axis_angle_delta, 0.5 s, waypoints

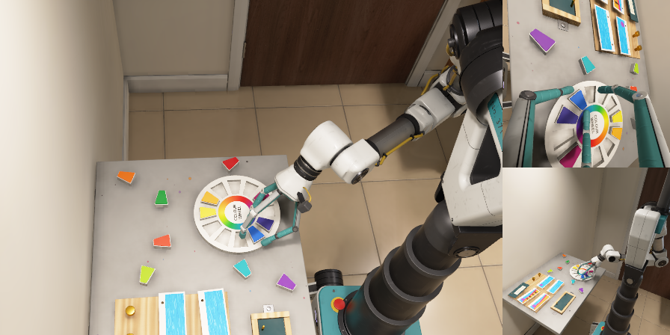R 376 -100 38, 50 35 -80, 81 -51 29, 56, tips 0 -35 200, 29 17 199, -30 18 200. Base. Camera 510 485 1251, -9 -53 -84, -100 3 9

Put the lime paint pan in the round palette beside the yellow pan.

position: 2.9 1.0 2.8; rotation: -0.06 0.11 -0.99 3.7; gripper: 5.9; thumb: 0.0 -0.1 0.0; index: 0.2 0.1 0.0; middle: -0.1 0.0 0.0
base: 0.0 0.0 0.0
